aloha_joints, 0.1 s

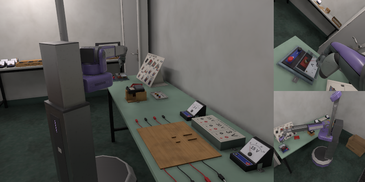R joints -31 86 245 22 -54 -38, 711 480 139, 0 0 -100, 48 88 0, 0, tips 22 45 80, 18 50 119, 6 36 88, -8 31 78, -19 32 71. Torso joints 696. Base. Camera -777 -1274 606, 67 68 -31, 71 -71 -4
[-0.543, 1.495, 0.245, 0.378, -0.951, -0.659, 0.00, 0.022, 0.045, 0.080, 0.018, 0.050, 0.119, 0.006, 0.036, 0.088, -0.008, 0.031, 0.078, -0.019, 0.032, 0.071, 0.696, 0.000, 0.000, 0.000]

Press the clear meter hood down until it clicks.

[-0.539, 1.531, 0.213, 0.371, -0.987, -0.647, 0.00, 0.021, 0.045, 0.080, 0.018, 0.049, 0.119, 0.006, 0.036, 0.087, -0.008, 0.031, 0.078, -0.019, 0.032, 0.071, 0.696, 0.000, 0.000, 0.000]
